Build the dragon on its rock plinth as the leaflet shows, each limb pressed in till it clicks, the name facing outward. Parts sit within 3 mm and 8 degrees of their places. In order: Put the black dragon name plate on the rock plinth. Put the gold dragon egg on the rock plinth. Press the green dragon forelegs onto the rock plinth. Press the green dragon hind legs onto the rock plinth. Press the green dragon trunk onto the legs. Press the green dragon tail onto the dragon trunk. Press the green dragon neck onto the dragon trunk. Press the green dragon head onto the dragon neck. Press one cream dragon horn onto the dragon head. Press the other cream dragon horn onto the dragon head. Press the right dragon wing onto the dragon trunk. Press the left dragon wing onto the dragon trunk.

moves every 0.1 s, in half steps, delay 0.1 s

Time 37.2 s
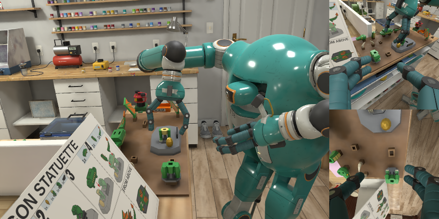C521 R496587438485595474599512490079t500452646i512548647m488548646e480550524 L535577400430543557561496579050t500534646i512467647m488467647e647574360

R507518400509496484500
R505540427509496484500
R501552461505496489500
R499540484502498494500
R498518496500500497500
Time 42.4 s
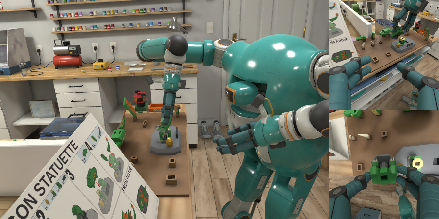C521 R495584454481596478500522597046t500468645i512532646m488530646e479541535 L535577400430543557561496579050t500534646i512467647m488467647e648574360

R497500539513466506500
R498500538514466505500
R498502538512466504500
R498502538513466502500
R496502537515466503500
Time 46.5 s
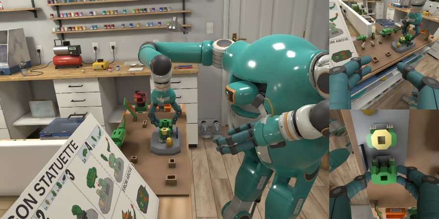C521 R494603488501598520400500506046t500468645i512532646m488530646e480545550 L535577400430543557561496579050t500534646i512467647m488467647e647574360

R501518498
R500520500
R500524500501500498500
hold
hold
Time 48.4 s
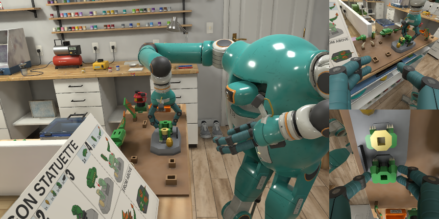C521 R494603488501598521400500506051t500466645i512535647m488533646e480546549 L535577400430543557561496579050t500534646i512467647m488467647e647574360

R489448487487498511500t500489500i500510500m500511500
R479454488477498518500
R458464487471498521500m500506500e512474545
R436476487469498520500
R415486482471498514500
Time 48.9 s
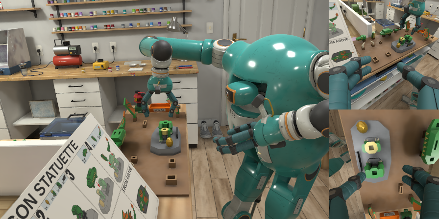C521 R486590484487599503401487505072t500455645i512544647m488544646e481539554 L535577400430543557561496579050t500534646i512467647m488467647e648574360

R402494479474498509500
R397498479478498504500
R397504479482498497500
R399514477488498486500
R407530476491498479500
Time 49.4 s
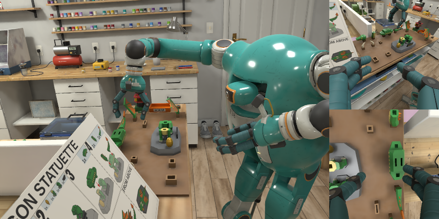C521 R459590479485597483401486507073t500454645i512545647m488545646e483541562 L535577400430543557561496579050t500534646i512467647m488467647e648574360

R439548479495498479500
R474556484500500486500
R494538491500500493500
R500516497
hold
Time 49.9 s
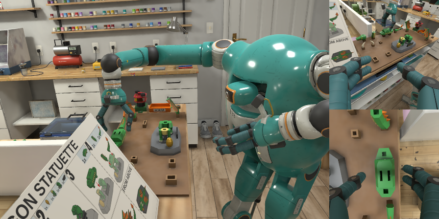C521 R448600475500598480400501506073t500454645i512545647m488545646e481549554 L535577400430543557561496579050t500534646i512467647m488467647e647574360

R501502498
hold
hold
R501520496t500505500i500496500m500496500
R499538492499500502500i500495500m500495500
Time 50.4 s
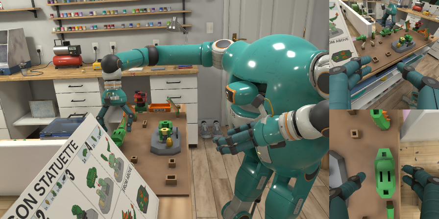C521 R449601474499598479400500506073t500455645i512545647m488545646e481549554 L535577400430543557561496579050t500534646i512467647m488467647e647574360

R499542492t500505500i500495500m500495500
R500530493t500505500i500495500m500495500
R501516496t500505500i500495500m500495500
Rt500505500i500495500m500495500
R500502500t500505500i500495500m500495500
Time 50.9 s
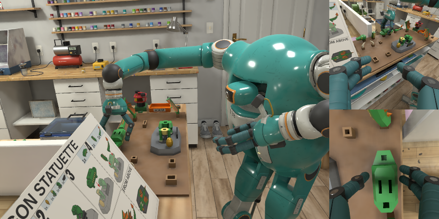C521 R448609472498598479400500506057t500463645i512537647m488537646e480553552 L535577400430543557561496579050t500534646i512467647m488467647e647574360

Rt500505500i500495500m500495500
Rt500505500i500495500m500495500
Rt500505500i500495500m500495500
Rt500505500i500495500m500495500
Rt500505499i500496499m500496499
Rt500516495i500487497m500487497
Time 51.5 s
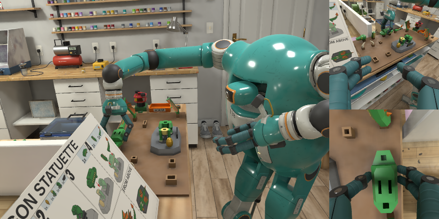C521 R448609472498598479400500506045t500469646i512531647m488531647e480553552 L535577400430543557561496579050t500534646i512467647m488467647e647574360

Rt500527490i500479494m500479494
R500498500t500529489i500476493m500477493
R500484500t500529489i500475493m500476493
R500470500500504500500
R502466501499514502500
R504470501498526503500
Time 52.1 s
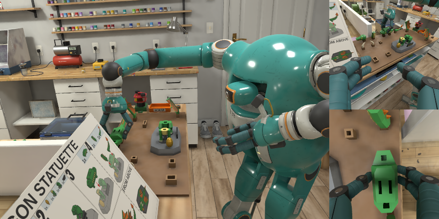C521 R448606472498598479400500507042t500471645i512530647m488530646e480552552 L535577400430543557561496579050t500534646i512467647m488467647e647574360

R506474502496534502500e502478514
R508478503496538502500
R512482504496538502500
R514484505496538499500
R515484503494536498500
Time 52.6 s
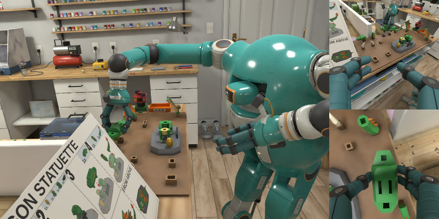C521 R450599473489597478407498537042t500471645i512530647m488530646e481547556 L535577400430543557561496579050t500534646i512467647m488467647e647574360

R517486504494536498500
R518488506494536498500
R520488507494538498500
R520488507494538498500
R523488506495536497500
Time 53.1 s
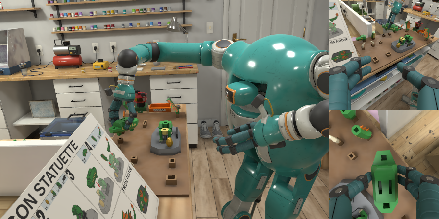C521 R454596474482596477426502567042t500471645i512530647m488530646e482546560 L535577400430543557561496579050t500534646i512467647m488467647e647574360

R523488506495536497500
R523486506493536495500
R524488507493536495500
R525488506493538495500
R525488506495538494500
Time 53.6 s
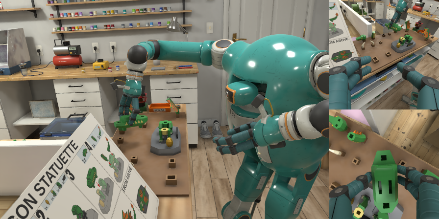C521 R461592476477595479456509589042t500471645i512530647m488530646e483544562 L535577400430543557561496579050t500534646i512467647m488467647e647574360

R525488506495536494500
R525490506495536494500
R526488509495536494500
R526488509497536493500
R527490507497538493500
